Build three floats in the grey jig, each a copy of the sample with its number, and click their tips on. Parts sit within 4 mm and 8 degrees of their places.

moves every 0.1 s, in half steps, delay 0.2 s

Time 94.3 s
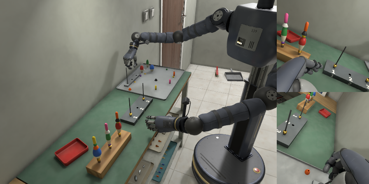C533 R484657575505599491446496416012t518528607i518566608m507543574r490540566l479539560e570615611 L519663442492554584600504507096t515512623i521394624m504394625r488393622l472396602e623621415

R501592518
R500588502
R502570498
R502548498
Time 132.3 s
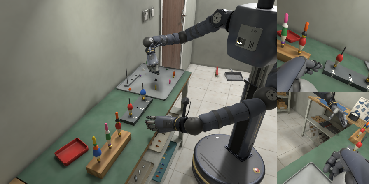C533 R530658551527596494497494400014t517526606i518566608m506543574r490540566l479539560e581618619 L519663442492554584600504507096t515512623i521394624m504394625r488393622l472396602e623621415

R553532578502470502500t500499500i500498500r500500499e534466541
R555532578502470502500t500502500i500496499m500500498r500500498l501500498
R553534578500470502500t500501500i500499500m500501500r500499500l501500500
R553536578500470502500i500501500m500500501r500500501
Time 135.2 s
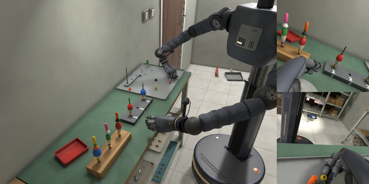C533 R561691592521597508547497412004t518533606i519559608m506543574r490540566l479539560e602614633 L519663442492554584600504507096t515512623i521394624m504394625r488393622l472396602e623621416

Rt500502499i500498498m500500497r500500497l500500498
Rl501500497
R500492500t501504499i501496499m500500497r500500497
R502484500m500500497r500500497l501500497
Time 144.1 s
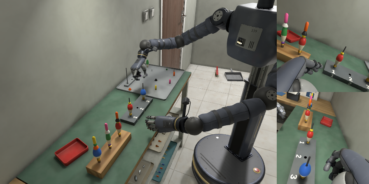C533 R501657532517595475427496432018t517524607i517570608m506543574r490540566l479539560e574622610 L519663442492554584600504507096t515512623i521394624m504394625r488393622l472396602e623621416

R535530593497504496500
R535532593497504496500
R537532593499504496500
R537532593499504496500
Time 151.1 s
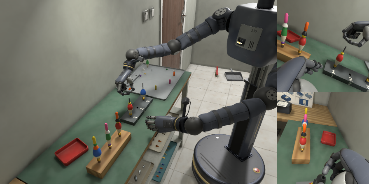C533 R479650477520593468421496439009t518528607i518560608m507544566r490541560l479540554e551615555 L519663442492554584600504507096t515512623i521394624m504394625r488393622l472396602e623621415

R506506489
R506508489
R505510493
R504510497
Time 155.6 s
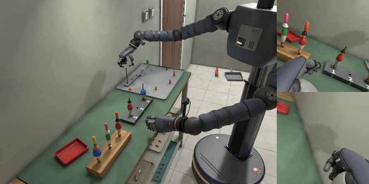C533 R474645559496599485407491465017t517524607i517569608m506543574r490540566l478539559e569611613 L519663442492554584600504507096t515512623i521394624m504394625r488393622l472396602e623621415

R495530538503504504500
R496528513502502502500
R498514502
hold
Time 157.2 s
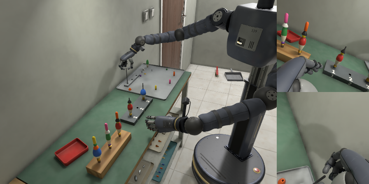C533 R472659571492599489405489470009t517529606i518563607m507543574r490540566l479539559e573614614 L519663442492554584600504507096t515512623i521394624m504394625r488393622l472396602e623621415

hold
Rr500500501
Rt500504500i500496500
Rt500505500i501495500
Ri501495500
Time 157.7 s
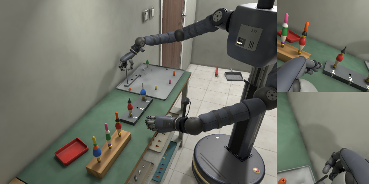C533 R472660571492599489405489470008t517530607i518564608m507543574r490540566l479539560e572615614 L519663442492554584600504507096t515512623i521394624m504394625r488393622l472396602e623621415

Ri501495500
Rt500501500i500495500
Rt500501500i500495500
Rt500502500i500495500
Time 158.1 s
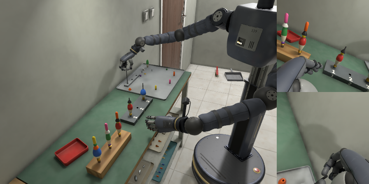C533 R472660571492599489405489470000t517535607i519557608m507543574r490540566l479539560e572615614 L519663442492554584600504507096t515512623i521394624m504394625r488393622l472396602e623621415

Rt500503499
Rt500500499i500499499
Rt501502498i501497497m500500498r500500498l500500498
R500498500m500500497r500500497
R500488500t501503498i501496498m500500497r500500497l501500497
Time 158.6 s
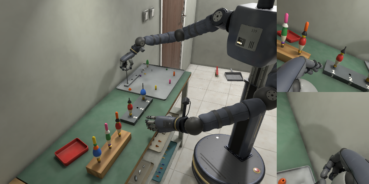C533 R472660571492599489405489470000t517536607i519553608m507543574r490540566l479539560e572615614 L519663442492554584600504507096t515512623i521394624m504394625r488393622l472396602e623621415

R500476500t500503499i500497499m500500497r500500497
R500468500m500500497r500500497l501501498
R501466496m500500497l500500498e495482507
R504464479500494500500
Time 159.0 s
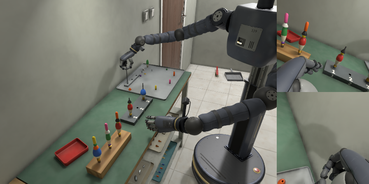C533 R472656571492599489405489470000t518536606i519552608m507543570r490540562l479539556e572613615 L519663442492554584600504507096t515512623i521394624m504394625r488393622l472396602e623621415

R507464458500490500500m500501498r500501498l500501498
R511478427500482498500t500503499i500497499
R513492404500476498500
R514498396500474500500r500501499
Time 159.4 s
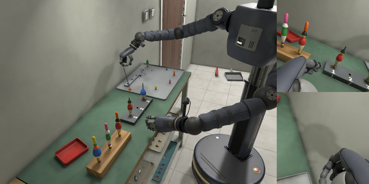C533 R473649564493599488407489465000t518538606i519551607m507544567r490540560l478540554e569612613 L519663442492554584600504507096t515512623i521394624m504394625r488393622l472396602e623621416

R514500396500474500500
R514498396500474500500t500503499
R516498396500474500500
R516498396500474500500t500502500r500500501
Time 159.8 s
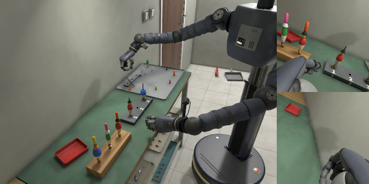C533 R476649541496599487416490447000t518538606i519550607m507544566r490541559l478541553e563616602 L519663442492554584600504507096t515512623i521394624m504394625r488393622l472396602e623621415

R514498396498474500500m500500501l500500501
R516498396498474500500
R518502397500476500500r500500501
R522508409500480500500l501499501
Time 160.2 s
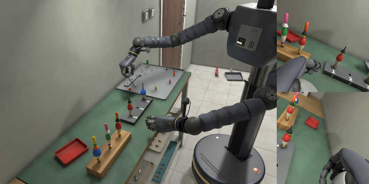C533 R480648517499599486429489431000t517539606i519550608m507544567r490541560l478541554e558618587 L519663442492554584600504507096t515512623i521394624m504394625r488393622l472396602e623621415

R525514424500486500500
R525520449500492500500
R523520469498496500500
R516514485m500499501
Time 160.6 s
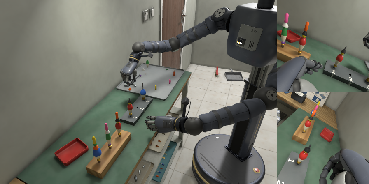C533 R485650498501599487439490422000t517539606i519550608m507544567r490541560l479540555e556620577 L519663442492554584600504507096t515512623i521394624m504394625r488393622l472396602e623621415

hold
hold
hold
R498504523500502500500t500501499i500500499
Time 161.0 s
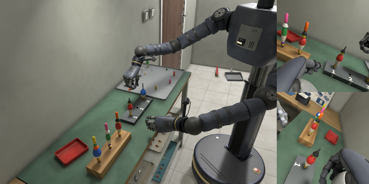C533 R487653496501599486440489421000t517539606i519550608m507543568r490541561l479540555e556621576 L519663442492554584600504507096t515512623i521394624m504394625r488393622l472396602e623621416

R496508547502506500500t500497500i499506500m499500502r500500502l500500502
R495514572502510500500t500493500i499511500m499499504r500498503l500499504
R492520593502514498500t500491502i498512501m500499504r500498504l500499504
R492522601502516498500t500494501m500500502r500499503l500500502e523494571
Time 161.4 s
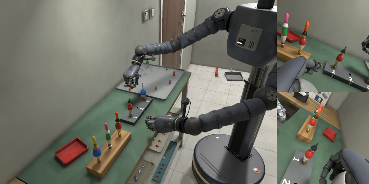C533 R486655505500599487436490424000t517536606i519556607m506543570r490541562l479539557e559622583 L519663442492554584600504507096t515512623i521394624m504394625r488393622l472396602e623621416

R492520601502514498500t500497500m500501502l500500501
R492520601502514498500r500501501
R492522601502516498500t500500499m500501502
R492522603502516498500
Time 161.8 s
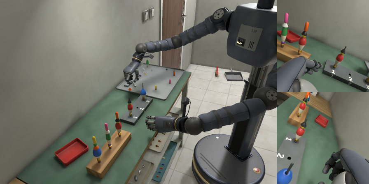C533 R484660528500599488428492432009t517530607i517564608m506543573r490540565l478539560e564620598 L519663442492554584600504507096t515512623i521394624m504394625r488393622l472396602e623621415

R492522603502514498500
R492522601502514498500
R492522601502516498500
R492520601504516499500
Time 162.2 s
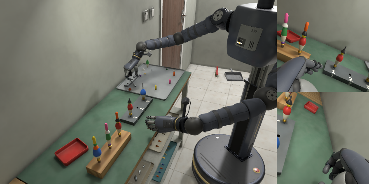C533 R483665551501599489420494440009t517530606i517564608m506544574r490540566l478539560e570618609 L519663442492554584600504507096t515512623i521394624m504394625r488393622l472396602e623621415

R491524599504514497500
R488532592502512498500
R484540580502512500500
R485542552502508500500
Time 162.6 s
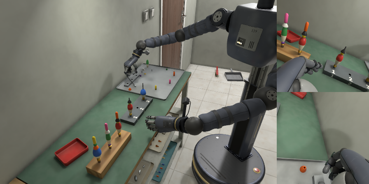C533 R480670573501600490414496450009t517530606i517564608m506544574r490540566l478539560e574615616 L519663442492554584600504507096t515512623i521394624m504394625r488393622l472396602e623621415

R488538524
R491522508
R498506500
hold
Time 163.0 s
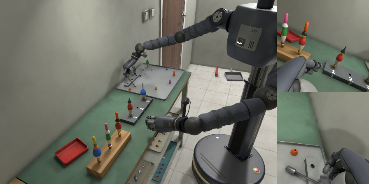C533 R477678580501600491412497453009t517530606i517564608m506544574r490540566l478539560e574618613 L519663442492554584600504507096t515512623i521394624m504394625r488393622l472396602e623621415

hold
hold
hold
R500512498
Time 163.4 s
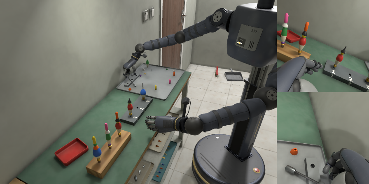C533 R478678580501600491412497453009t517530606i517564608m506544574r490540566l478539560e574618613 L519663442492554584600504507096t515512623i521394624m504394625r488393622l472396602e623621415

R500526498
R501532496
R501534496
R500528498
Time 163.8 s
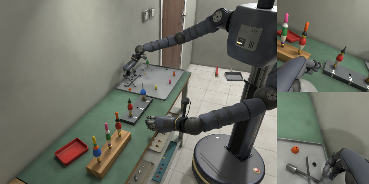C533 R478683580501600491412497453009t517530606i517564608m506544574r490540566l478539560e574620611 L519663442492554584600504507096t515512623i521394624m504394625r488393622l472396602e623621415

R500520500
R502510500
hold
hold
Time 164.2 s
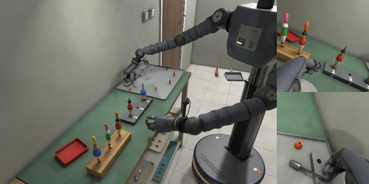C533 R478687579501600491412496453009t517530606i517564608m506544574r490540566l478539560e573622609 L519663442492554584600504507096t515512623i521394624m504394625r488393622l472396602e623621415

Rt500500501
Rt501504501i501495500
Rt500505500
Ri501494499
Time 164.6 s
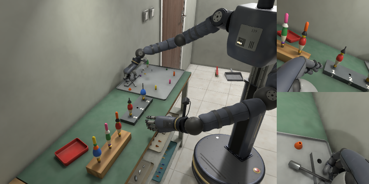C533 R478687579501600491412497453007t517531606i518563608m506544574r490540566l478539560e573622609 L519663442492554584600504507096t515512623i521394624m504394625r488393622l472396602e623621415

Rt500502500i501494500
Ri500495500
Rt500501500i500495500
Rt500502500i500495499
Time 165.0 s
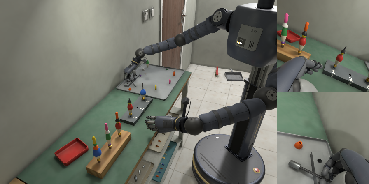C533 R478687579501600491412497453000t517535606i519556608m506544574r490540566l478539560e573622609 L519663442492554584600504507096t515512623i521394624m504394625r488393622l472396602e623621415

Rt500503500
Rt500499500i500499500
Rt500502498i500498498m500500498r500500499l501500499
R500500500t501503497i501496497m500500497r500500497l501500497
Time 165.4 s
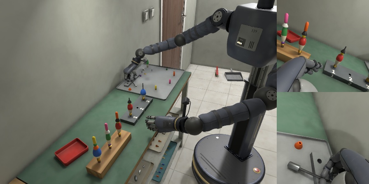C533 R478687579501600491412497453000t517536606i519553608m506544574r490540566l478539560e573622609 L519663442492554584600504507096t515512623i521394624m504394625r488393622l472396602e623621415

R500494500t501504498m500500497
R500486500m500500497r500500497l501500497
R502480500502500502500t500504499m500500497r500500497
R504480497507498505500m500500497l500500498
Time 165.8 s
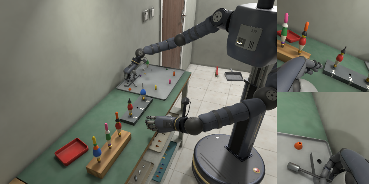C533 R478686579501600491412497453000t518537605i519552607m506544571r491540563l479539556e574622610 L519663442492554584600504507096t515512623i521394624m504394625r488393622l472396602e623621415

R505480495511494506500m500500497r500500497l500500498
R507478495514492508500i501496499m500500497l500500498
R507478495516492509500m500500497r499501497l500501498
R508478497516492511500
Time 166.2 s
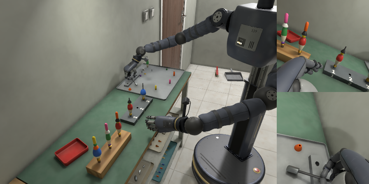C533 R479681579497600499414496449000t517537606i520552607m507544567r491540559l479539554e575619614 L519663442492554584600504507096t515512623i521394624m504394625r488393622l472396602e623621415

R509478494516492509500t501505498i500495497m500500497l500501498
R509480496516492509500
R507482495514494508500m500501498r500501499l500501499e505482515
R505484495511496506500
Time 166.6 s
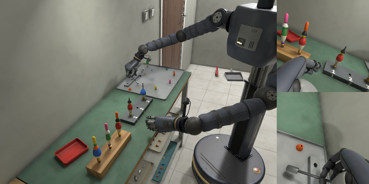C533 R480677579488599511418497443000t517537606i519551608m507544563r490541557l479540552e577616618 L519663442492554584600504507096t515512623i521394624m504394625r488393622l472396602e623621415

hold
R502498500502498502500i501496498r500502499
hold
hold
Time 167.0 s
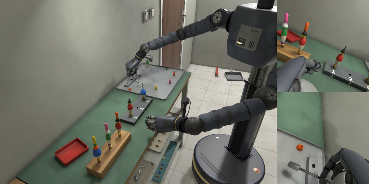C533 R481675578485597516419497441000t518537606i519551608m507545562r490542556l478541551e577614619 L519663442492554584600504507096t515512623i521394624m504394625r488393622l472396602e623621415

R501490492505498505500
R500478480510496510500
R503468469515492516500
R505462460520490519500
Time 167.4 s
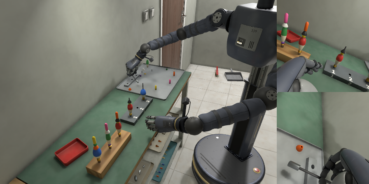C533 R480672576481596520420496440000t518537606i520551608m507545562r490543556l478541551e577613619 L519663442492554584600504507096t515512623i521394624m504394625r488393622l472396602e623621415

R505460459520488521500
R503458459520488523500
R503460459522490522500
R503460459520490523500
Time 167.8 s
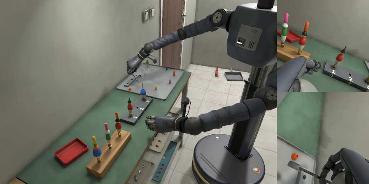C533 R481663568464588532427494432000t518537606i520551608m507545562r490543556l478541551e577614619 L519663442492554584600504507096t515512623i521394624m504394625r488393622l472396602e623621415

R503460459520488521500
R505460459522488520500
R504460457522490522500
R503464451520490523500
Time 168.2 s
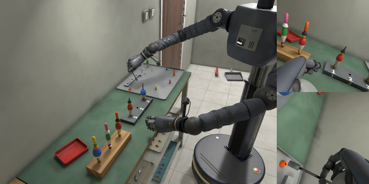C533 R481654559447574541434494425000t518537606i520551608m507545562r490543556l478541551e576617616 L519663442492554584600504507096t515512623i521394624m504394625r488393622l472396602e623621415

R501468437518488523500
R500470423518488521500
R500478413516490520500
R500484409514492520500
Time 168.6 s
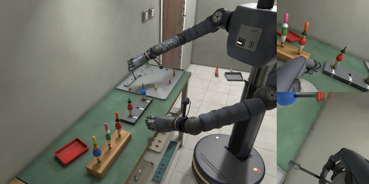C533 R480646546432557546441495419000t518537606i520551608m507545562r490543556l478541551e573622608 L519663442492554584600504507096t515512623i521394624m504394625r488393622l472396602e623621415

R500488409511492518500
R500490409509492517500
R500490409509494517500
R502492408509494517500
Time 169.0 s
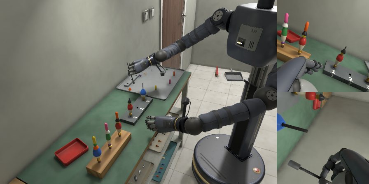C533 R480642525422543546447494415000t518537606i520551608m507545562r490543556l478541551e569630592 L519663442492554584600504507096t515512623i521394624m504394625r488393622l472396602e623621415

R502498408509492517500e487514429
R504508412509492515500e492512434
R510526431506494511500e503516447
R514544453503496508500
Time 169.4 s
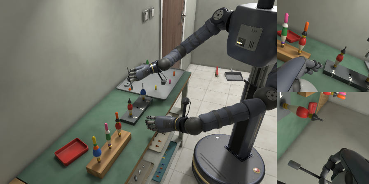C533 R480641505415529545452494413000t518537606i520551608m507545562r490543556l478541551e566634576 L519663442492554584600504507096t515512623i521394624m504394625r488393622l472396602e623621415

R517558472
R518562487
R515558493
R513550494500498500500
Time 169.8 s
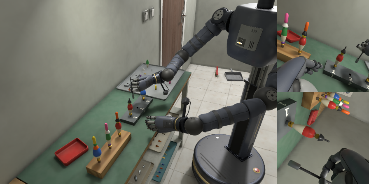C533 R483653497414526544453494412000t518537606i520551608m507545562r490543556l478541551e570639570 L519663442492554584600504507096t515512623i521394624m504394625r488393622l472396602e623621415

R508538497
R504530499
R500516500
hold
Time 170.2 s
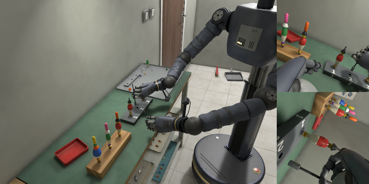C533 R485662496414526543454494411000t518537606i520551608m507545562r490543556l478541551e573641568 L519663442492554584600504507096t515512623i521394624m504394625r488393622l472396602e623621415

hold
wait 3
R500498502
hold
hold
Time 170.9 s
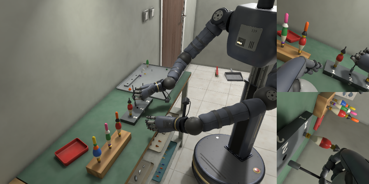C533 R485662496413526543454494411000t518537606i520551608m507545562r490543556l478541551e573641568 L519663442492554584600504507096t515512623i521394624m504394625r488393622l472396602e623621415

hold
R503502495502500502500
R509506492
R511506492502500502500
R511506494505502503500
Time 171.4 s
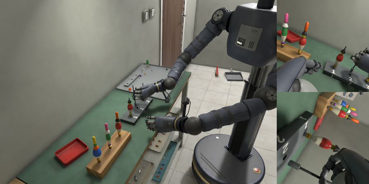C533 R486663496413525543454495411000t518537606i520551608m507545562r490543556l478541551e573642568 L519663442492554584600504507096t515512623i521394624m504394625r488393622l472396602e623621415

R509506494505502503500
R509506494502500502500
hold
hold
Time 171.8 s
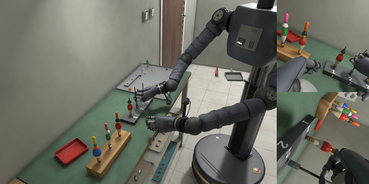C533 R488664494413522544454496411000t518537606i520551608m507545562r490543556l478541551e574643566 L519663442492554584600504507096t515512623i521394624m504394625r488393622l472396602e623621415

R500500500
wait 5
R502502500
R502504500
R500506500
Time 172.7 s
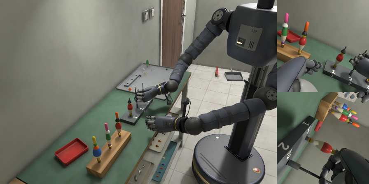C533 R488664494413522544454496411000t518537606i520551608m507545562r490543556l478541551e575643566 L519663442492554584600504507096t515512623i521394624m504394625r488393622l472396602e623621415

R500506502
R500506502
R500504500
hold
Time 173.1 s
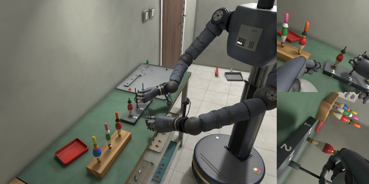C533 R488666494413522544454496411000t518537606i520551608m507545562r490543556l478541551e575643566 L519663442492554584600504507096t515512623i521394624m504394625r488393622l472396602e623621415

R500500500
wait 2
R502506500
R504510499
R504512499
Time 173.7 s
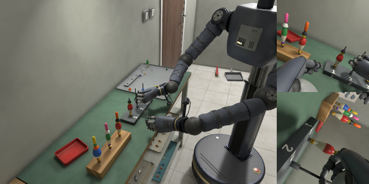C533 R488667494413522544454496411000t518537606i520551608m507545562r490543556l478541551e575643566 L519663442492554584600504507096t515512623i521394624m504394625r488393622l472396602e623621415

R504510499
R502506500
hold
hold
